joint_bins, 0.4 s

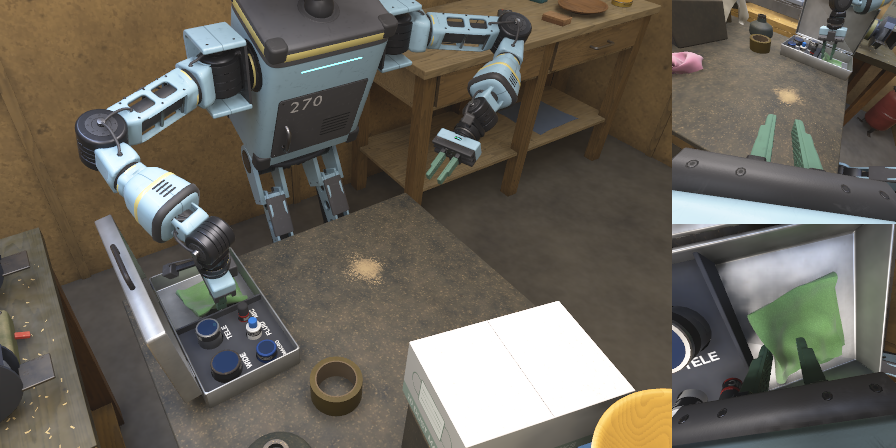R joints 111 70 -109 97 92 -80 116, 415 -446 42, -22 0 -98, -98 0 22, 32. L joints 106 70 -109 128 -54 12 -58, 418 141 155, 29 -86 -43, -95 -32 0, 22. Torso joints 438. Base. Camera 1238 -627 930, -66 39 -65, 51 86 0

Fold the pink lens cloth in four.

150 127 123 128 136 114 128 74 130 128 127 129 127 128 130 50 127 128 128 128
